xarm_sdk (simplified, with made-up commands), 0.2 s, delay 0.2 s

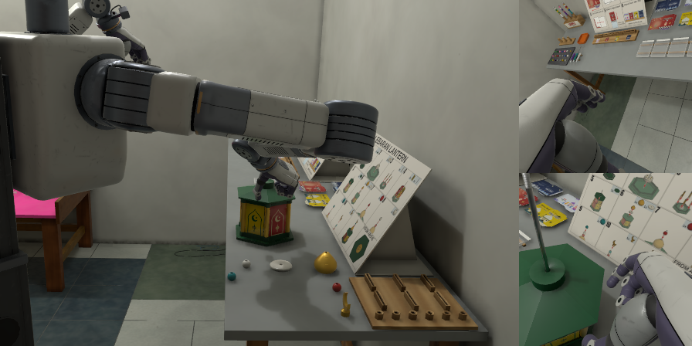R 547 -145 137, 22 39 -90, 88 -47 1, 43, tips 15 6 122, 15 84 118, 6 44 74, -10 40 66, -22 39 60. L 503 368 404, 0 0 -100, -100 0 0, 96, tips 15 12 123, 21 -106 124, 4 -106 125, -13 -107 122, -28 -104 102. Base. Camera -420 -868 528, 75 60 -27, 63 -77 4
right.set_servo_cartesian([547.2, -144.7, 136.9, 179.4, -26.2, 62.3])
right.set_gripper_position(380)
right.move_thumb(15.2, 6.0, 122.5)
right.move_index(15.2, 84.2, 118.2)
right.move_middle(6.3, 43.5, 73.9)
right.move_ring(-9.9, 40.0, 66.0)
right.move_little(-21.6, 38.8, 60.0)
left.set_servo_cartesian([503.0, 368.1, 403.7, -180.0, 0.0, -90.0])
left.set_gripper_position(850)
left.move_thumb(15.0, 12.0, 123.1)
left.move_index(21.1, -105.7, 124.2)
left.move_middle(4.0, -106.2, 125.3)
left.move_ring(-12.6, -106.9, 121.5)
left.move_little(-28.1, -104.4, 102.2)
base.move(0.0, 0.0, 0.0)

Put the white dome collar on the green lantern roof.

right.set_servo_cartesian([513.3, -184.1, 97.0, 179.8, -24.2, 67.1])
right.set_gripper_position(312)
right.move_thumb(15.2, 13.2, 116.5)
right.move_index(15.0, 79.7, 115.2)
right.move_middle(6.3, 43.1, 73.7)
right.move_ring(-10.0, 40.2, 65.5)
right.move_little(-20.6, 38.8, 59.0)
left.set_servo_cartesian([502.9, 367.9, 403.9, -180.0, 0.0, -90.0])
